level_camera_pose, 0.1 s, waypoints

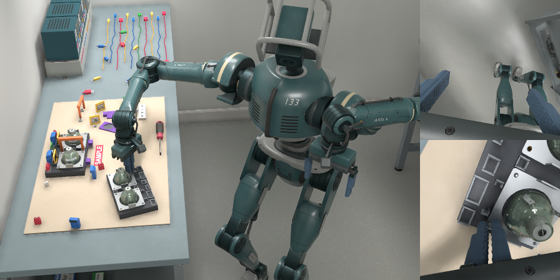R -293 1288 1500, 0 100 0, -53 0 -85, 7. L 308 1015 1116, 0 100 0, -80 0 60, 110. Base. Camera 1339, 0 61 79, 100 1 0
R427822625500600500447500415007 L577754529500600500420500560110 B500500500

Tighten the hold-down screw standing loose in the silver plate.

R427822625500600500412500452000
